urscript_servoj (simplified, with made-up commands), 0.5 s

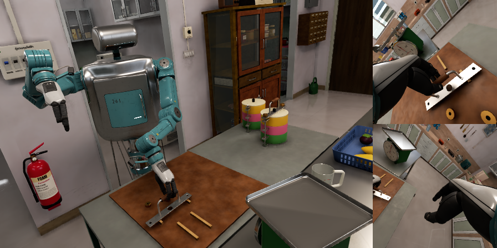R joints 93 17 -49 61 57 -88 13, 638 -141 464, 0 0 -100, 94 34 0, 24, tips 15 20 124, 15 74 126, 6 44 74. L joints 48 -1 -36 56 -10 -78 65, 616 135 97, 0 0 -100, -83 -55 0, 13, tips 15 -33 124, 24 -61 125, 7 -61 125. Torso joints 397. Base. Camera 1409 136 714, -92 13 -38, 18 98 -11
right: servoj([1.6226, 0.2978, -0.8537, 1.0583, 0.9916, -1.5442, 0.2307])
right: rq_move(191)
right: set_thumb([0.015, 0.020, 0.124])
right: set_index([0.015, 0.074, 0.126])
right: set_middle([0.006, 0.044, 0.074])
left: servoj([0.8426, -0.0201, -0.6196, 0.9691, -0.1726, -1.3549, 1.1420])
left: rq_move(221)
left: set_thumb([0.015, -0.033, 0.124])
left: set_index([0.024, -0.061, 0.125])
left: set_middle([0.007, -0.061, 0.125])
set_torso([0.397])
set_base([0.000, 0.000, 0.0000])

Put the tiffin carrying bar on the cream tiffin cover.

right: servoj([1.6224, 0.2982, -0.8538, 1.0607, 0.9913, -1.5450, 0.2323])
left: servoj([0.8097, 0.0682, -0.5707, 1.2811, -0.1356, -1.5799, 1.0462])
left: rq_move(254)
left: set_thumb([0.016, -0.046, 0.120])
left: set_index([0.023, -0.054, 0.123])
left: set_middle([0.006, -0.054, 0.122])
set_base([0.000, 0.000, 0.0001])
